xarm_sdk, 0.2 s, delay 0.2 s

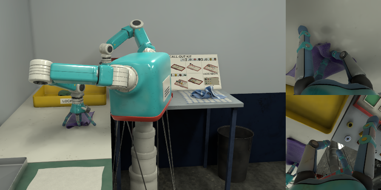R 319 -274 159, -1 0 -100, -100 -5 1, 26, tips 0 -20 123, 92 0 112, 0 19 124, -96 0 108. L 319 140 15, 2 -6 -100, -30 95 -6, 4, tips 0 -1 121, 81 0 120, 0 -18 120, -81 0 119. Base. Camera -384 1455 573, 25 -93 -26, -97 -26 0
right.set_servo_cartesian([318.8, -274.5, 159.4, 179.3, 0.1, -87.3])
right.set_gripper_position(172)
right.move_thumb(0.0, -19.6, 122.9)
right.move_index(92.2, 0.0, 112.1)
right.move_middle(0.0, 19.3, 123.5)
right.move_ring(-95.9, 0.0, 108.4)
left.set_servo_cartesian([318.6, 140.3, 15.1, -176.5, -0.2, -162.6])
left.set_gripper_position(26)
left.move_thumb(0.0, -1.2, 121.2)
left.move_index(80.9, 0.0, 120.1)
left.move_middle(0.0, -18.4, 119.9)
left.move_ring(-81.3, 0.0, 119.0)
base.move(0.0, 0.0, 0.0)

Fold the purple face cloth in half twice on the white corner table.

right.set_gripper_position(173)
right.move_thumb(0.0, -19.7, 122.9)
right.move_index(96.1, 0.0, 108.1)
right.move_middle(0.0, 19.8, 123.5)
right.move_ring(-95.6, 0.0, 108.6)
left.set_servo_cartesian([322.0, 129.1, 46.9, -179.9, -0.1, -162.7])
left.set_gripper_position(0)
left.move_thumb(0.0, -26.2, 97.3)
left.move_index(84.8, 0.0, 117.3)
left.move_middle(0.0, 16.9, 93.6)
left.move_ring(-75.2, 0.0, 121.7)
